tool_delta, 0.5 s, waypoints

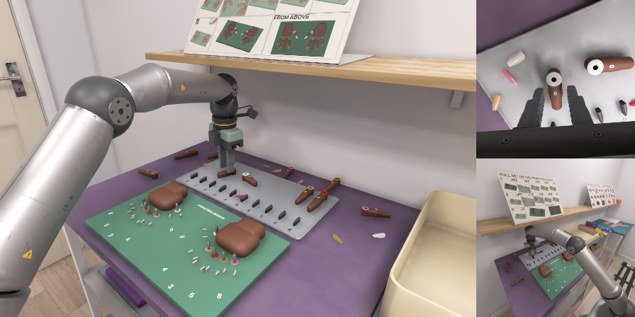R -41 377 764, 0 100 -1, 54 -1 -84, 30. Base. Camera 414, -1 42 91, 100 2 0

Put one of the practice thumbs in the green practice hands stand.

R500500515501499499470 B500499500
